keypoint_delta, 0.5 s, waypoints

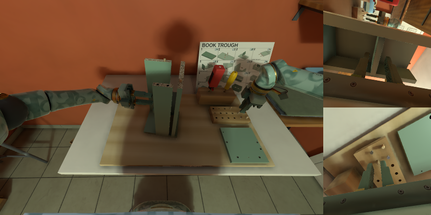R 398 465 382, -1 100 1, -27 1 -96, 17. L -51 377 363, 99 -1 -15, -1 -100 -1, 35. Base. Head 0 50. Camera 556, 0 77 64, 100 0 0

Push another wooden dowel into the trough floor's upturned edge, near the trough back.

R500524501501500499501499499 L500500500 B500500500
